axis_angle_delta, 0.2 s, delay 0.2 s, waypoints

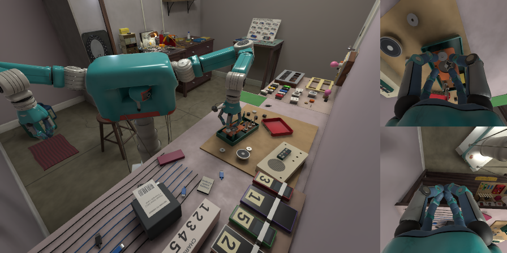R 369 -318 177, 0 1 -100, 3 100 1, 5, tips 0 -9 124, 9 0 124, 0 9 123, -9 0 123. L 353 432 99, 0 -1 -100, -53 -85 1, 32, tips 0 23 123, 22 0 123, 0 -23 123, -23 0 123. Base. Camera 984 138 598, -79 13 -60, 18 98 -2

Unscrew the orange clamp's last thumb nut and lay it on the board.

right position: 0.1 0.1 0.1; rotation: 0.75 -0.17 -0.64 0.3; gripper: 0.4; thumb: 0.0 0.0 0.0; index: 0.0 0.0 0.0; middle: 0.0 0.0 0.0; ring: 0.0 0.0 0.1
left position: 0.2 0.0 -0.7; rotation: -0.03 -0.03 -1.00 11.5; gripper: 3.2; thumb: 0.0 0.0 0.0; index: 0.0 0.0 0.0; middle: 0.0 0.0 0.0; ring: 0.1 0.0 -0.1
base: 0.0 0.0 0.0
